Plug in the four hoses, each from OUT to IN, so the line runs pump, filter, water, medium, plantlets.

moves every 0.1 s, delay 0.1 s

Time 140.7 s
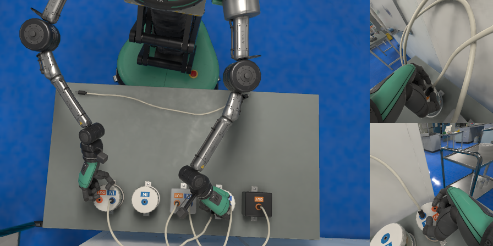C582 R437831239547569445425499434014t517526606i517568607m506543575r490540566l478539560e394785357 L528836223495596473409507542011t518472607i517434608m506457574r490459566l479461559e542782325

hold
L500500500500500499500
Lt500496500i501505500
hold
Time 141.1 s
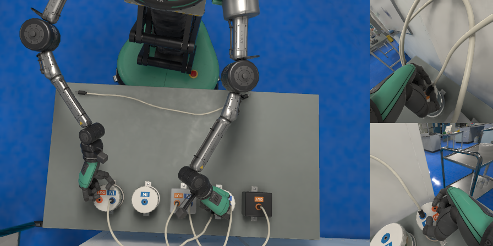C582 R437831239547569445425499434014t517526606i517568607m506543575r490540566l478539560e394785357 L529836224496596474410508542011t518471607i517434608m506457574r490459566l479461559e542782325

Li501505500
Lt500498500i500505500
Lt500498500i500505500
Lt500499498i500503498
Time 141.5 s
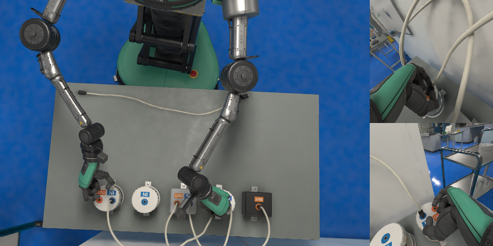C582 R437831239547569445425499434014t517526606i517568607m506543575r490540566l478539560e394785357 L528836224497596474410508542004t518468607i518440608m506457574r490459566l479461559e542782325

Lt501490494i502511493m500500498r500500498l500499498
Lt502481489i504517488m500500497r500500497l501500497
Lt503480488i505519486m500500497r500500497l501500497
Lt503478487i505522485m500500497r500500497l501499497
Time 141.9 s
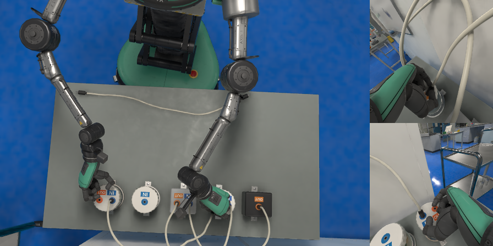C582 R437831239547569445425499434014t517526606i517568607m506543575r490540566l478539560e394785357 L528836224496596474410508542002t517466605i518441608m506457571r490459563l479461557e542782325

Lm500500497r500500497l501499498
Lm500500497r500500497l500500498
Lm500500497r500500497l500500498
L500500501498499500500
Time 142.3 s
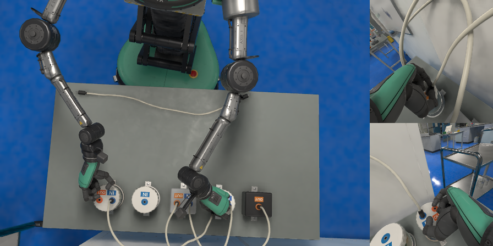C582 R437831239547569445425499434014t517526606i517568607m506543575r490540566l478539560e394785357 L528836224496596474410508542001t517466606i518441609m506457567r490459560l479460554e542782325

L501499502494497500500i505522483m500500497r500499497l500499498
L501499503490495499500
L501499503488494498500e512502502
L500498504486494498500t503479487m500499499r499499499l500499499
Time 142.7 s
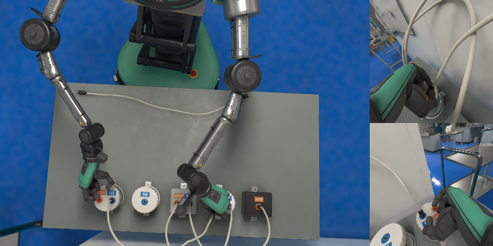C582 R437831239547569445425499434014t517526606i517568607m506543575r490540566l478539560e394785357 L529836224499593464408513537001t517465606i518441609m506457564r490459557l479459552e546784325

L500498504485494497500
L500499504485494497500
L500499504486494498500
L500499505486495500500
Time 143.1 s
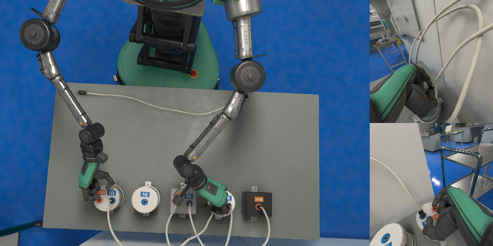C582 R437831239547569445425499434014t517526606i517568607m506543575r490540566l478539560e394785357 L529835225507583445406524524002t517465606i518441609m506456563r490458556l478459551e549786326

L501500504486495501500
L502500504487495503500m500499499r500499499
L502500504488495506500
L502500504488495508500
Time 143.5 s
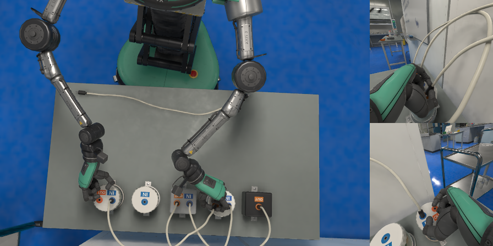C582 R437831239547569445425499434014t517526606i517568607m506543575r490540566l478539560e394785357 L530834226510571430404525512002t517465606i518441609m506455563r490457556l478459551e551789328

L503501504489495509500
L503501504490495510500
L503502503491496511500
L502502503493496510500
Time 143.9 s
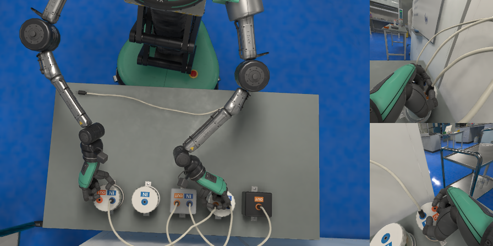C582 R437831239547569445425499434014t517526606i517568607m506543575r490540566l478539560e394785357 L531833227506559420401513502002t517465606i519441609m506455563r490457556l478459551e554792329

L502502503495497508500
L501502502497498505500e502506503
hold
L500501500
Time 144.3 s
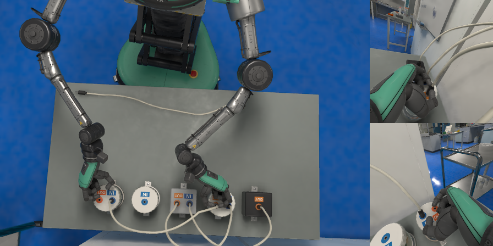C582 R437831239547569445425499434014t517526606i517568607m506543575r490540566l478539560e394785357 L531833227504554416400503498002t518465606i519441609m506455563r490457556l478459551e555793330

hold
hold
hold
L500502500502500501500t503479488i505523482
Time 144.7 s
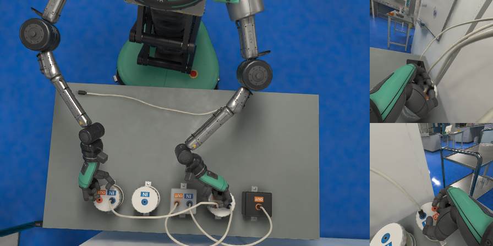C582 R437831239547569445425499434014t517526606i517568607m506543575r490540566l478539560e394785357 L531833227504554416400503498002t518465606i519441609m506455563r490457556l478459551e555793330

L500504500504500501500e497504501
L499505500506500500500e495506501
L499507500507500500500e494505500
L499508500508500500500
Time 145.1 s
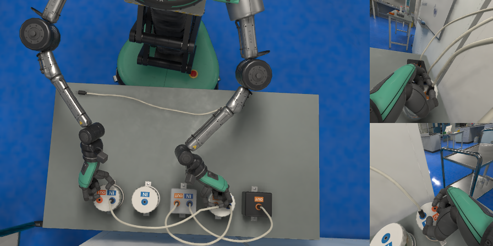C582 R437831239547569445425499434014t517526606i517568607m506543575r490540566l478539560e394785357 L531834227504558419400503497002t519466606i519442608m506455563r490457556l478459551e554795330

L499507499509500500500
L499506500508500500500
L499506500506500500500
L499506500504500500500
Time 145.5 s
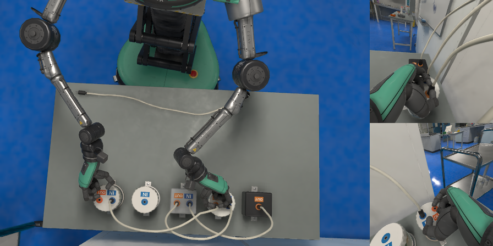C582 R437831239547569445425499434014t517526606i517568607m506543575r490540566l478539560e394785357 L531835227504566425400503497002t520466606i519442608m506455563r490457556l478459551e552794330

hold
hold
hold
L499503500t500488494i503514492
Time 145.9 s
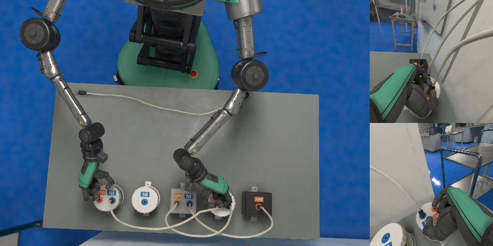C582 R437831239547569445425499434014t517526606i517568607m506543575r490540566l478539560e394785357 L531836227504567426400503497002t520466606i519442608m506455563r490457556l478459551e552794329

L499500500t500499499i500502499
L498499500t500501500i500499500
Lt500502500i500498500
L499497500501500501500t500503501i500498500
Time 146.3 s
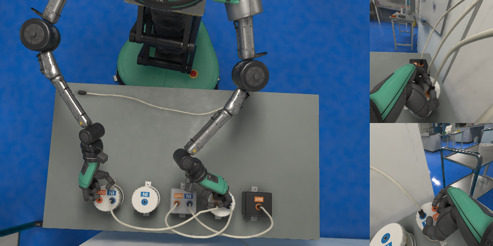C582 R437831239547569445425499434014t517526606i517568607m506543575r490540566l478539560e394785357 L531835227504568426400503497005t520467606i518440608m506455563r490457556l478459551e552794329

L500494499501500502500t500503500i500498500
L500492499501500502500i500498500
L500493499501500502500t500500499i500497500m500501502r500501501l500501501
L500494500501500501500t499499500i500498500m500501506r500501502
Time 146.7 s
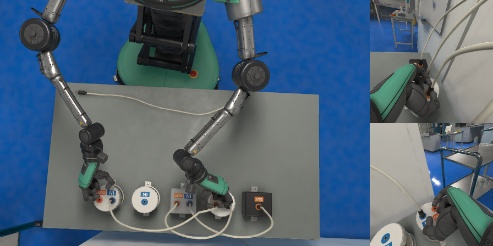C582 R437831239547569445425499434014t517526606i517568607m506543575r490540566l478539560e394785357 L531833227502569427400500497009t520470606i518437608m506455563r490458556l478459551e552793329

L501496500501500501500r500502506l501502505
L501497500t499500500i500500499m500500506r500501504l501501504
Lt499500500m500500506
L500500500t499500500r500500502l500500502
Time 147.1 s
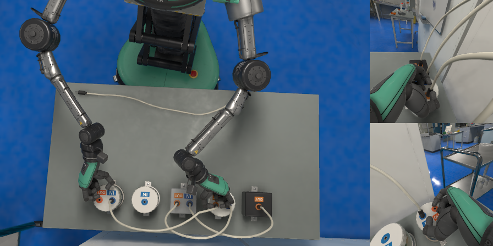C582 R437831239547569445425499434014t517526606i517568607m506543575r490540566l478539560e394785357 L531832227502569428400499497008t519469606i518436608m506456571r490459561l478460555e553792329

hold
Lt499497500i500503500m500500501r500501505l501500504
L500500500500501500500t499495500i500505500m500500501
L500500499t500496500
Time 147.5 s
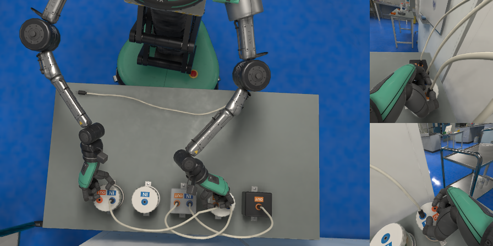C582 R437831239547569445425499434014t517526606i517568607m506543575r490540566l478539560e394785357 L531832227501569428400500498004t517467606i518439608m506456574r490460566l479461559e553792329

Li500503500
Lt500499500i500505500
L500500500t500499500i501505500
L500501500t500498500i501505500
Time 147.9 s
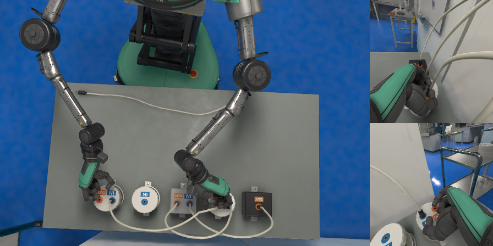C582 R437831239547569445425499434014t517526606i517568607m506543575r490540566l478539560e394785357 L531832227501569428400500498000t517464606i519444608m506456574r490460566l479461560e553792329

L500503500t500499500i501505500
L500504501t501495497i501506497m500500499r500499499l500500499
L500506501t501487493i502512492m500500497r500500497l500500497
L500507500t502480487i504518486
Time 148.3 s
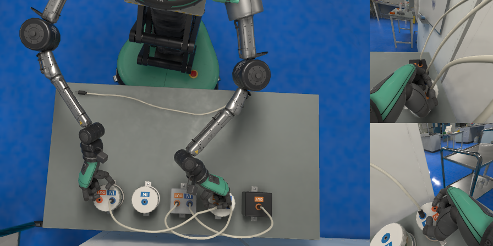C582 R437831239547569445425499434014t517526606i517568607m506543575r490540566l478539560e394785357 L531832227501569428400499498000t518464606i519446608m506456573r490460565l479461558e553792329

L500507500t503477485i505521484m500500497r500500497l501500497
Lm500500497r500500497
Li505520485m500500497r500500497l501499498
Lm500500497r500500497l500500498
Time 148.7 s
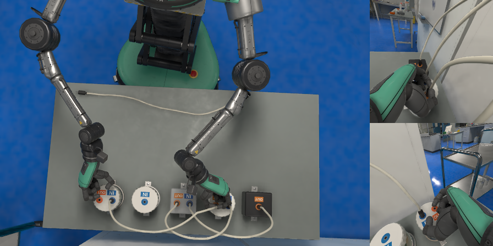C582 R437831239547569445425499434014t517526606i517568607m506543575r490540566l478539560e394785357 L531833227501569428400500498000t518463605i519446607m506456569r490460561l479460555e553793329

L500507501m500500497l500500498
L500509501m500500497r500499497l500500498
L500512501
L500514501m500500497r500499498l500499498
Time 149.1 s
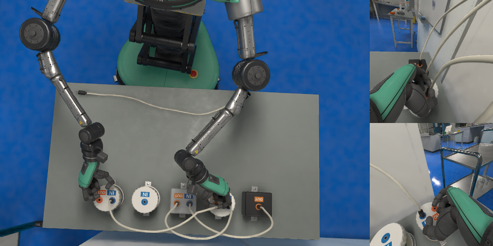C582 R437831239547569445425499434014t517526606i517568607m506543575r490540566l478539560e394785357 L531833227501569427400500498000t518463604i519446607m506456565r490459558l479460553e552793329

L500515502
L501516502t503479488m500499498r500499499l500499499
L501515501l500499499
L500513502r499499499
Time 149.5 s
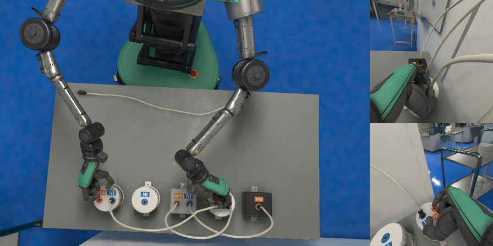C582 R437831239547569445425499434014t517526606i517568607m506543575r490540566l478539560e394785357 L531834227501568427400500498000t518462604i519446606m506455563r490459557l478459551e552793329

Lr499499499
Lr500498499
hold
L500512502i504520487r500499500
L500506501501500500500t502486493i503513492m500501503r500501502l500501501
L500501500500500500500t500499501i500498499m500501506r500503504l501501503
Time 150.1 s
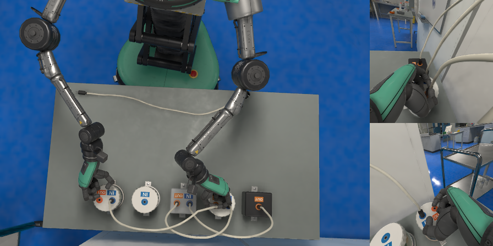C582 R437831239547569445425499434014t517526606i517568607m506543575r490540566l478539560e394785357 L531834227501569427400499498000t518463604i519446606m506455563r490457556l478458551e552793329

L500500500t499508501i498488501m500501510r500503509l501502507
Lt499512502i498486501l500501505
L501499504t499512503i498489502m500500505r500500505
L501497510t500505501l500500502
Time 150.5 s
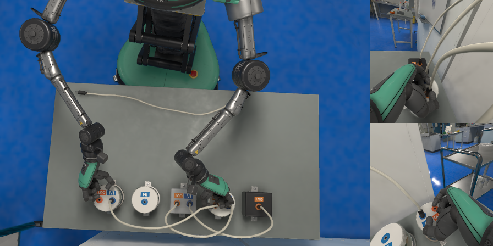C582 R437831239547569445425499434014t517526606i517568607m506543575r490540566l478539560e394785357 L531834227501569427400500498013t517473606i517434607m506457573r490460565l478460557e553794330

L502495517i499496501r500500501e518498504
L501493522i500499500
L500493519t500499500i500501500l500500501
L499496513i500502500
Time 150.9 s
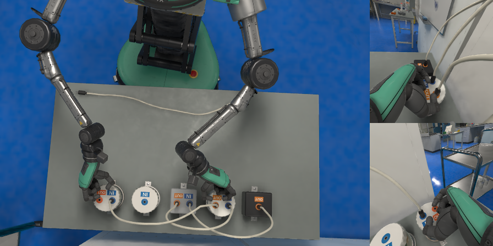C582 R437831239547569445425499434014t517526606i517568607m506543575r490540566l478539560e394785357 L531832235501568427400500498015t518474606i517431608m506457574r490460566l478460559e561793331

L500498507
hold
L500500500l501501501
hold
hold
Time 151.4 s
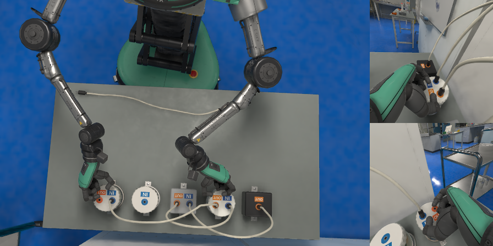C582 R437831239547569445425499434014t517526606i517568607m506543575r490540566l478539560e394785357 L531831236501569427400500498014t518473607i517432608m506457574r490460566l479461560e562794332

hold
hold
hold
R498501505501499502500 L503501506502501499500
R495502511502498504500 L505502513505503497500
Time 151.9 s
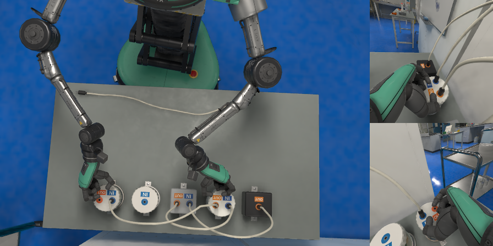C582 R437831239547569445425498434014t517526606i517568607m506543575r490540566l478539560e393785357 L531831237501569427400500498014t517473606i517432608m506457574r490460566l479461560e563794332

R491502521504497508500 L509503523509506494500
R489503529506496512500 L512504530512508492500
R487504534507495514500 L514504534514508491500e526494511
R486505536508494514500 L514505534514508491500e525492511
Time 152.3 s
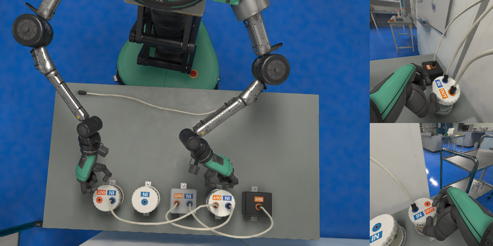C582 R433833249540578452429493430014t517526606i517568607m506543575r490540566l478539560e386783362 L535833247502578438401508508014t517473606i517432608m506457574r490460566l479461560e572793336

R486505536508494514500 L514505534514508491500e524493511
R486506536508494515500e482487514 L514506534515508491500e522494512
R486506537508494515500 L514505534515509491500e520494512
R486505536508495515500 L514505534515509491500e519493512
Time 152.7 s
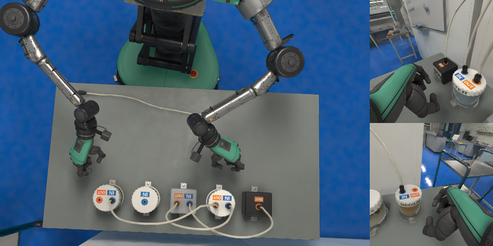C582 R426835265525590464437487423014t517526606i517568607m506543575r490540566l478539560e377777369 L541836263506589455404518523014t517473606i517432608m506457574r490460566l479461560e582790341

R487507537509495515500 L513507535515508491500e518494512
R487506535509494515500 L512506533514508491500
R488507534508494515500 L511507532514508491500
R489507533508495515500 L511507532515508491500
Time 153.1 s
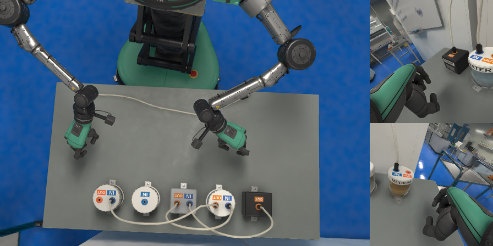C582 R420838280507597476446484417014t517526606i517568607m506543575r490540566l478539560e372775374 L547839278514595473411524539014t517473606i517432608m506457574r490460566l479461560e589787346

R490508532508495515500 L511507531515508491500
R491508531508494515500e495493506 L510508529514509491500
R491509531508494514500 L509509529514509491500
R492509530509495514500 L508509529515508491500
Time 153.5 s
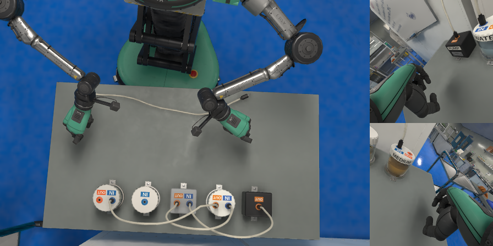C582 R415842294487598487457482411014t517526606i517568607m506543575r490540566l478539560e370773378 L552842292524597491421525555014t517473606i517432608m506457574r490460566l479461560e593786350

R493510529509495515500 L507509527515508491500
R494510528508495515500 L506510526514508491500
R495511527508495515500 L507511526514508491500e503495501
R496511527508495515500 L506511526514509491500e501489497
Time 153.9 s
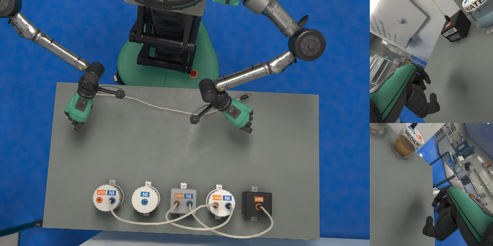C582 R411846307467594497467485407014t517526606i517568607m506543575r490540566l478539560e369773378 L555846304537593508431522569014t517473606i517432608m506457574r490460566l479461560e595786352

R496511527508494515500 L505510525514509491500e499487494
R495512526508494514500 L505511525514508491500e497487492
R496513526508495514500 L505511525514508491500e495488490
R496512526508495515500 L505511525514508491500e494490490
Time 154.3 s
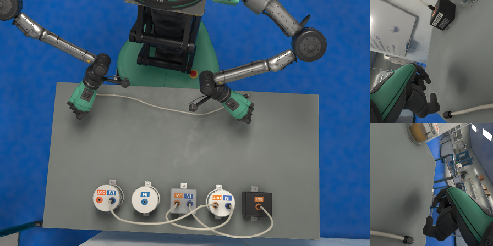C582 R408851319447585503478490403014t517526606i517568607m506543575r490540566l478539560e371775376 L558851316550584520443514581014t517473606i517432608m506457574r490460566l479461560e594780349

R496512526508495515500 L505511525515508491500e492492489
R496511524507495514500 L505511523514508492500e491494490
R497509519506496511500 L504509518511507493500e493497492
R498505513504498507500 L503505513507504495500e494498494
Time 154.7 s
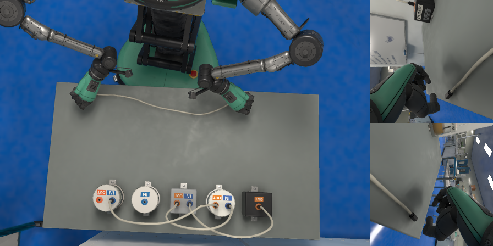C582 R406855329430572507486497401014t517526606i517568607m506543575r490540566l478539560e373777373 L561855326563572530455503589014t517473606i517432608m506457574r490460566l479461560e590778345

R499503507502499503500 L501502507504502498500
hold
hold
L500500500
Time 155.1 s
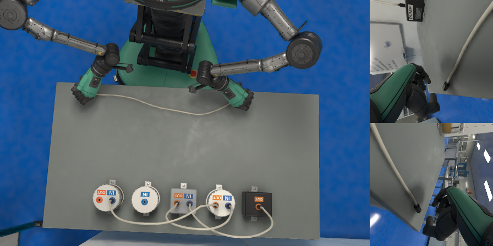C582 R406856332427568508488499401014t517526606i517568607m506543575r490540566l478539560e374778373 L561856329566569531457500590014t517473606i517432608m506457574r490460566l479461560e590777344

R501501500 L500501500
R501506499 L500507500
R500513499 L500513501500499500500
R500519499 L500519501
R500521499e508509493 L500522500
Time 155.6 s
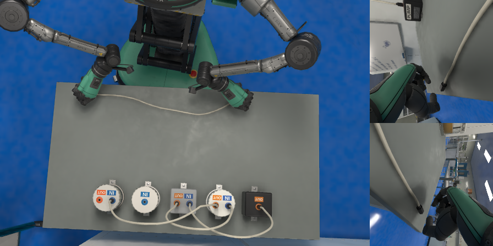C582 R406860332427568508488499401014t517526606i517568607m506543575r490540566l478539560e375781372 L561860329566568532456500590014t517473606i517432608m506457574r490460566l479461560e588780343

R500518499500499500500 L500519500
R500513500 L500513500
hold
hold
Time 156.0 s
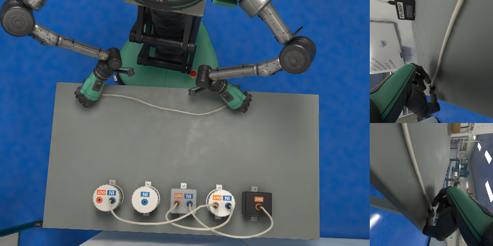C582 R406867331427568508489499401014t517526606i517568607m506543575r490540566l478539560e377783370 L561867329566568532456500590014t517473606i517432608m506457574r490460566l479461560e586783342

R500501500 L500500500
Rt500502500i500497500 Lt500498500i500503500
Rt501504500i501495500 Lt500496500i500505500
Li501505500
Ri501495500 Lt501497500i501505500
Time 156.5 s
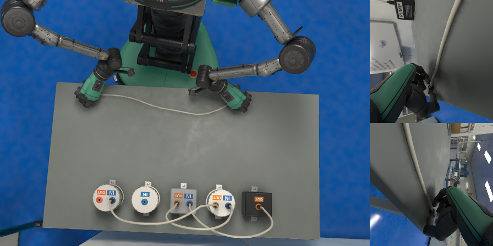C582 R406867331427568507489499401010t517529606i517565607m506543575r490540566l478539560e377783370 L561867329566568532456500590010t517471606i517435608m506457574r490460566l479461560e586783342

Rt500502501i500495501 Li501505500
Lt500498500i500505500
Rt501502500i501495500 Lt500498500i501505500
Rt501503500i501495500 Lt500501500i500501500
